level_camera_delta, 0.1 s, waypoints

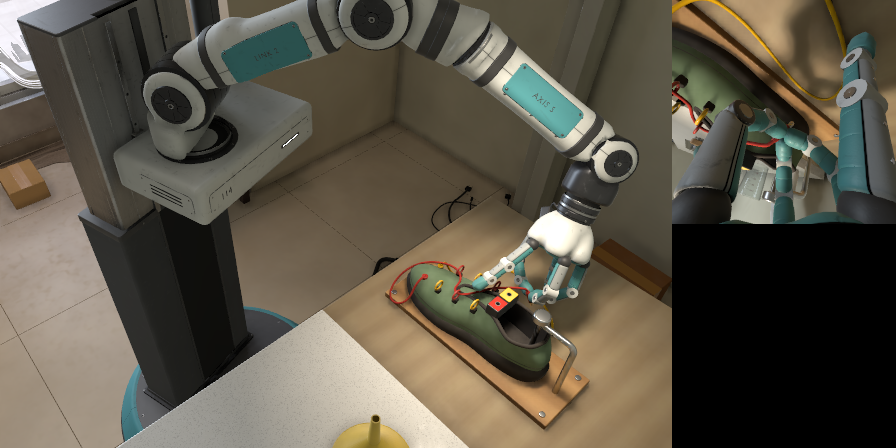R 321 748 615, -34 87 -36, 50 -16 -85, 2, tips 0 -8 133, 95 -31 143, 6 5 132, -6 9 133, -98 -32 141. Base. Camera 825, 0 69 73, 100 0 0

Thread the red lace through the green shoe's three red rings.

R523501499502514492498t500507495i505498496m496497497r505494495l498500499 B501500500
